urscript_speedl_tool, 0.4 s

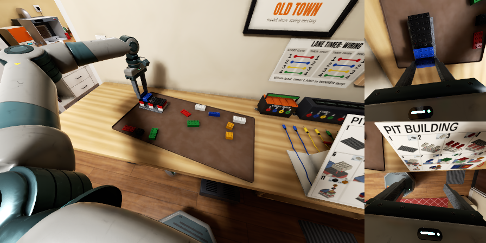R 543 245 80, 0 100 0, 92 0 -39, 128. L -245 414 645, 0 100 0, -34 0 -94, 62. Base. Head 23 46. Camera 498, 0 72 70, 100 0 0

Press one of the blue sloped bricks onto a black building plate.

speedl(in_tool([0.000, 0.000, 0.000, 0.00, 0.00, 0.00]), a=5) # right
rq_move(0) # right
speedl(in_tool([0.014, 0.004, 0.008, 0.02, -0.01, 0.02]), a=5) # left
rq_move(151) # left
set_base([0.000, 0.000, 0.000])
set_head([0.00, 0.00])
